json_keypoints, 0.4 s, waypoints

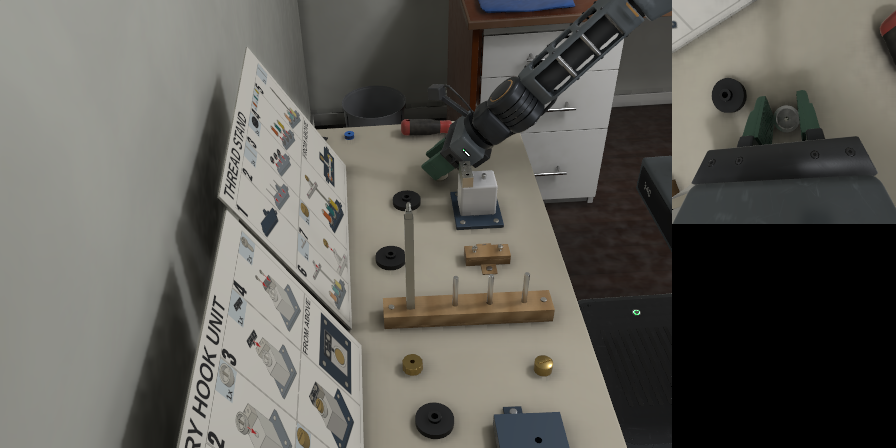R 611 13 35, 68 -20 -71, -30 -95 -1, 31. Base. Camera 747 1109 807, 4 -77 -63, -100 1 -8
{"arm": {"points": [529.1, 36.8, 119.2, 618.3, 37.0, 34.9, 603.0, -12.0, 34.3]}, "base": [0.0, 0.0, 0.000]}

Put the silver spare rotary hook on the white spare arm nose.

{"arm": {"points": [521.5, 38.9, 142.9, 606.0, 24.2, 58.4, 600.1, 5.1, 58.1]}}
